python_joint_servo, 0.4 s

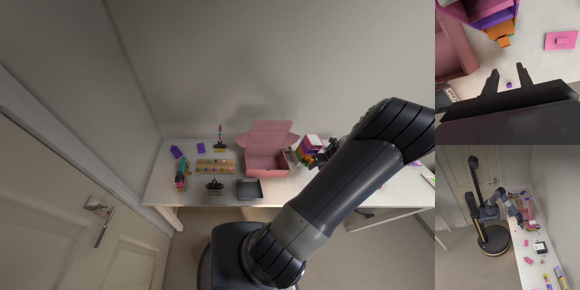R joints 47 43 86 11 45 -54, 421 -346 120, 19 0 -98, -2 -100 0, 40. Torso joints 529. Base. Head 0 49. Camera 19 152 752, 66 0 -75, 0 -100 0
arm.servo_j([0.828, 0.745, 1.497, 0.200, 0.777, -0.938])
arm.gripper.move(0.040)
torso.move(0.529)
base.move(0.000, 0.000, 0.000)
head.move(0.001, 0.849)

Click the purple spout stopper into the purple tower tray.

arm.servo_j([0.853, 0.737, 1.655, 0.035, 0.730, -0.840])
head.move(0.004, 0.850)
